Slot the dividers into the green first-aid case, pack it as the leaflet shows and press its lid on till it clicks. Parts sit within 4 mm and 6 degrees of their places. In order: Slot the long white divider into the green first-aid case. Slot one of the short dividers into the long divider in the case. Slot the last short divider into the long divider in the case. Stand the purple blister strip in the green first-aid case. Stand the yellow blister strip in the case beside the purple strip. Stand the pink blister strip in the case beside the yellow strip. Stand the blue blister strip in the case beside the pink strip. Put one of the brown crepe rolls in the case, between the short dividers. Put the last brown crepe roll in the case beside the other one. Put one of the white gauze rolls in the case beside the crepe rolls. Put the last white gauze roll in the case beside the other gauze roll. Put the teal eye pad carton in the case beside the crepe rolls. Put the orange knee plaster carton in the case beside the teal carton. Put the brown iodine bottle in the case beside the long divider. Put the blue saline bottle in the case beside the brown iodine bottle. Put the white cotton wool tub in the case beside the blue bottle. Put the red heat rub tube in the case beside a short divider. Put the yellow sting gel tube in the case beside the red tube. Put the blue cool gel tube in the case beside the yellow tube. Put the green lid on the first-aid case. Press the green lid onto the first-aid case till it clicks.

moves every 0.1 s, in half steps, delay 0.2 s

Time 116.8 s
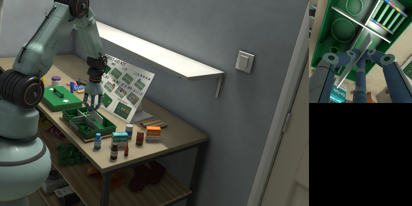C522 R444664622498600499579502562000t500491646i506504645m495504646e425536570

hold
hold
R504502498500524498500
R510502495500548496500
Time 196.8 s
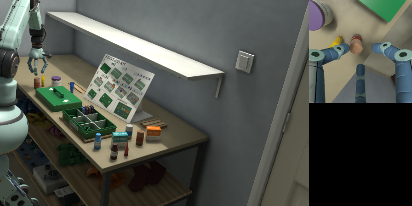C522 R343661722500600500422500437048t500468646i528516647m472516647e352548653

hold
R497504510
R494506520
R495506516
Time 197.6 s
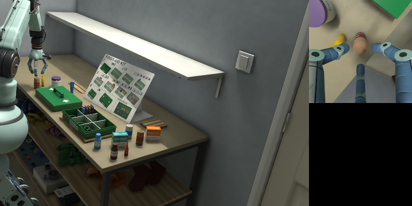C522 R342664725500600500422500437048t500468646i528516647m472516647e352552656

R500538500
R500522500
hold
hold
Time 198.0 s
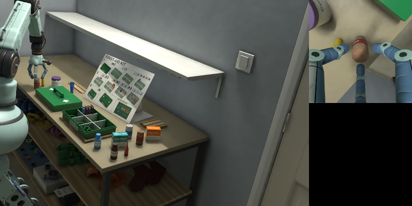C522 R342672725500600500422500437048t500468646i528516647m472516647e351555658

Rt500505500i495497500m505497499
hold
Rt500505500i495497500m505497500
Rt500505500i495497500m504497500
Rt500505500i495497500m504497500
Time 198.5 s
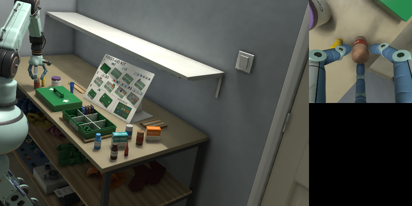C522 R342672725500600500422500437038t500473646i523513647m477514646e351556658

Rt500505500i495497500m505497500
Rt500501500i499499500m501500500
Rt500503499i495497498m505497498
Rt500506497i490495495m509495495
Ri491495495m509495496
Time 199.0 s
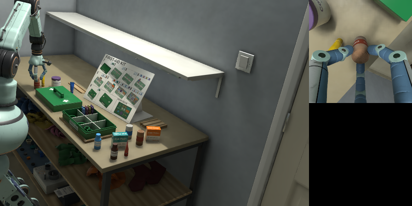C522 R342672725500600500422500437031t500476647i520512648m479512647e351556658

Rt500506497
Rm508496497
Ri492496497
hold
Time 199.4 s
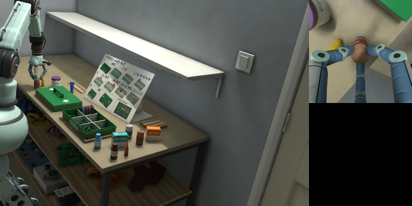C522 R342672725500600500422500437030t500477646i519511646m480511646e351556658

hold
R500472500
R502440498
R507414493500502500500
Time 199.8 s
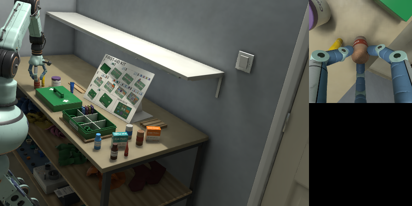C522 R342672725500600500422500437030t500477646i519511646m480512646e351554658

R517406485500506500500
R541414467500516500500
R564430447500526500500
R584456429498532500500
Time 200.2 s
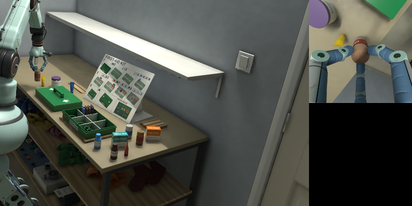C522 R344656724500600501421500439030t500477646i519511646m480512646e353546651

R597480420498538500500t500506498i492495497m507495497
R603492414498542500500
R603498412500542500500
R603500412500542500500
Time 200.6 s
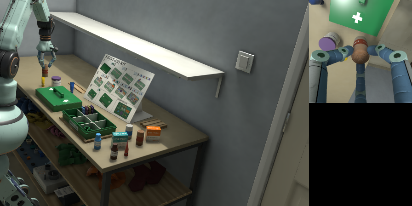C522 R361645709500600501409500460030t500477646i520511646m480512646e361534637

R603500412498542498500
R603502412498542498500
R601502414498542500500
R603500414498542500500
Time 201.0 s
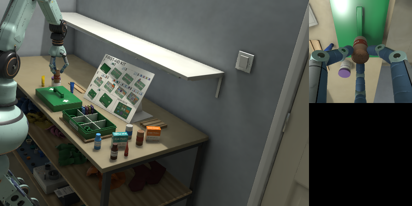C522 R384645690500600501400500491030t500477646i519511646m480511646e369527624

R605500412498542498500
R605500412498542498500
R605500412498542498500
R603502414498540498500
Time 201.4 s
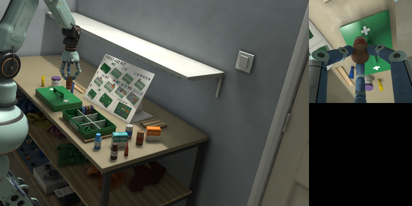C522 R409645668500600501404499526030t500477646i519511646m480511646e377524612

R603502414498540498500
R603506416498540498500
R597512422500538498500
R579528436500532498500
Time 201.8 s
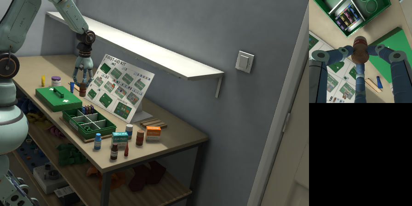C522 R431645649500600501416500554030t500477646i519511646m480511646e384524607

R562540451498524498500
R536548471498514500500
R513546491
R502528500
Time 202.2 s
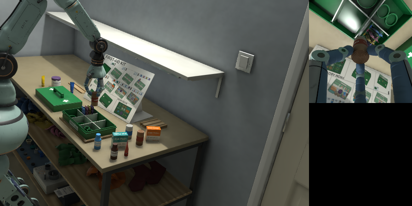C522 R447652636500600501430500571030t500477646i519511646m480511646e394529607

R500508500
R500500500500500498500
R500500500
hold
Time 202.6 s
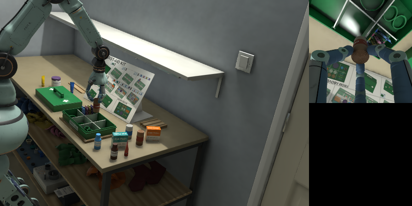C522 R448657635500600501431500572030t500477646i519511646m480511646e396530608

R502500498
R509502489
R514506481498500502500
R511504485
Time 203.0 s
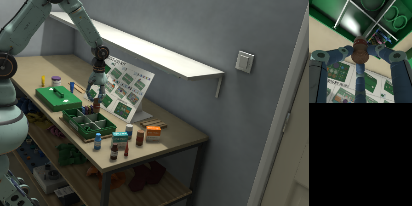C522 R448657634501600501431500572030t500477646i519511646m480511646e396530608

R504504494500500500500
R498520500
R498540500
R500550500
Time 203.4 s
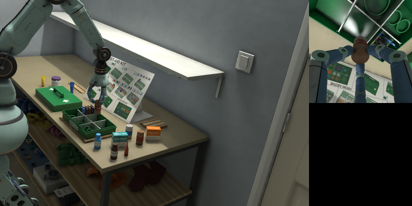C522 R450658632500600500431500572030t500477646i519511646m480511646e398531607

R502548500
R500540500
R498528500
R498514500
